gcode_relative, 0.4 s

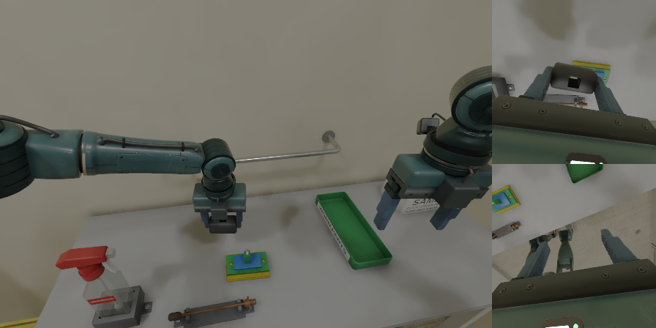R 370 -272 1098, 0 0 -100, 0 -100 0, 86. L 493 55 946, 12 1 -99, 0 -100 -1, 67. Base. Head 0 37. Camera 117 0 1404, 80 0 -60, 0 -100 0

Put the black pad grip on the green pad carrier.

T1 G91 G1 X-0.1 Y-0.4 Z0.0
T2 G91 G1 X-17.5 Y-45.6 Z-14.9 A-0.2 B0.2 C5.5 S56.8
